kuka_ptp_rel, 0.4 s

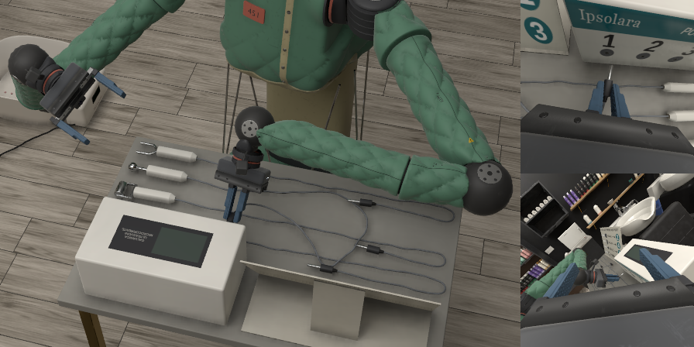R joints 45 33 -16 117 -80 64 4, 717 -111 330, 20 97 -12, 88 -23 -42, 110. L joints 78 50 -83 136 -134 92 86, 648 146 65, 60 2 -80, 4 -100 0, 14. Torso joints 527. Camera 1683 736 1595, -58 -29 -76, -44 90 -1

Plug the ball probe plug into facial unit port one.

R: PTP_REL {A1 -0.02, A2 0.01, A3 0.01, A4 0.06, A5 -0.01, A6 -0.01, A7 0.02}
L: PTP_REL {A1 -0.42, A2 -2.27, A3 0.21, A4 -1.23, A5 -0.76, A6 5.40, A7 6.28}
L: GRIP(0.0)
